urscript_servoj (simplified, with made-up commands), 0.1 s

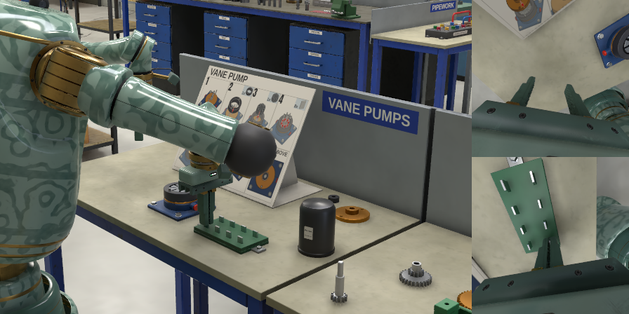R joints 80 41 -91 122 -147 103 -52, 413 -145 34, 0 0 -100, -98 -20 0, 2. L joints 74 53 -63 128 122 -127 -99, 428 221 131, 0 0 -100, -55 -84 0, 60. Torso joints 194. Base. Camera -284 -1441 659, 48 82 -31, 86 -51 0
right: servoj([1.4032, 0.7173, -1.5800, 2.1277, -2.5732, 1.8050, -0.9103])
right: rq_move(249)
left: servoj([1.2920, 0.9270, -1.0977, 2.2316, 2.1208, -2.2211, -1.7285])
left: rq_move(117)
set_torso([0.194])
set_base([0.000, 0.000, 0.0000])

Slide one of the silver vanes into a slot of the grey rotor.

right: servoj([1.4213, 0.7189, -1.5743, 2.1430, -2.5612, 1.8220, -0.9091])
right: rq_move(255)
set_base([0.000, 0.000, -0.0001])
